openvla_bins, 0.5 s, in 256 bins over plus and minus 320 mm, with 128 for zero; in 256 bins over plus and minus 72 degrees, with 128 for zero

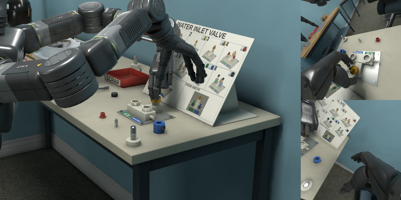R 70 -52 1325, -1 95 31, 85 -16 50, 96, tips 15 -12 123, 21 106 124, 4 106 125, -13 107 122, -28 104 102. L 21 -22 1663, -1 95 32, 23 -31 92, 42, tips 15 -19 124, 23 -76 125, 6 -75 125, -10 -41 62, -22 -40 56. Camera 564, 1 -95 -31

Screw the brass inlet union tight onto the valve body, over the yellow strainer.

128 128 128 128 128 128 255 128 128 128 128 128 128 128 128 128 128 128 128 128 128 128 127 128 127 129 44 100 109 128 128 128 128 128 128 128 128 128 128 128 129 128 128 129
